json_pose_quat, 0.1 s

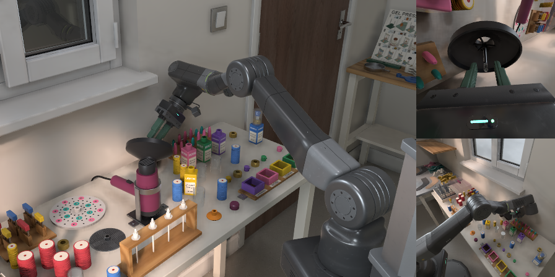R 703 364 94, -33 65 -68, -45 53 72, 34. Base. Camera -715 583 831, 85 -24 -46, -26 -96 2
{"arm": {"position": [0.703, 0.364, 0.094], "rotation": [0.061, 0.283, -0.872, -0.394], "gripper": 0.034}, "base": [0.000, 0.000, 0.000]}

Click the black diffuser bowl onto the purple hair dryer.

{"arm": {"position": [0.695, 0.378, 0.079]}}
